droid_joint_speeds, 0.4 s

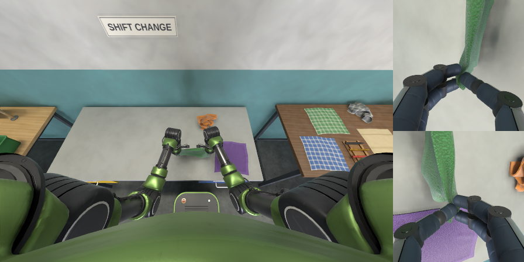R joints -20 2 89 7 -110 20, 466 -84 940, 35 0 -94, 94 2 35, 0, tips 0 -10 143, 12 2 145, -12 1 145. L joints -14 0 92 6 -111 16, 462 130 939, 35 1 -94, -94 -3 -35, 0, tips 0 10 144, 12 -5 146, -12 -5 146. Torso joints 833. Base. Head 0 60. Camera 101 0 1822, 50 0 -87, 0 -100 0

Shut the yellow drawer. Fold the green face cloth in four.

[-0.05, -0.14, 0.03, 0.00, 0.14, 0.04, 1.00, 0.000, 0.000, 0.000, 0.000, 0.000, 0.000, 0.000, 0.000, 0.000, -0.04, -0.14, 0.03, 0.01, 0.16, 0.03, 1.00, 0.000, 0.000, 0.000, 0.000, 0.000, 0.000, 0.000, 0.000, 0.000, 0.000, 0.000, 0.000, 0.000, 0.00, 0.00]
